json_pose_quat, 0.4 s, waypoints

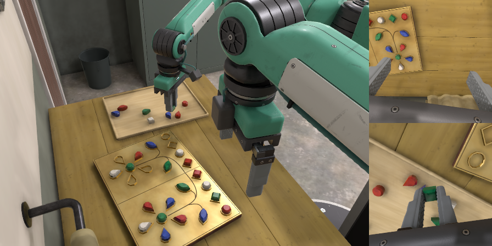R 559 -333 877, 0 0 -100, 65 76 0, 18. L 537 127 1115, 0 0 -100, 0 100 0, 110. Camera 692 427 1465, -17 -74 -65, -97 22 0
{"right": {"position": [0.559, -0.333, 0.877], "rotation": [0.001, -0.346, -0.938, 0.001], "gripper": 0.018}, "left": {"position": [0.537, 0.127, 1.115], "rotation": [0.001, 0.001, -1.000, -0.001], "gripper": 0.110}}

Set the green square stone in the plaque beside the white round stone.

{"right": {"position": [0.576, -0.236, 0.870], "rotation": [0.002, -0.255, -0.967, -0.002], "gripper": 0.017}, "left": {"position": [0.536, 0.127, 1.115]}}
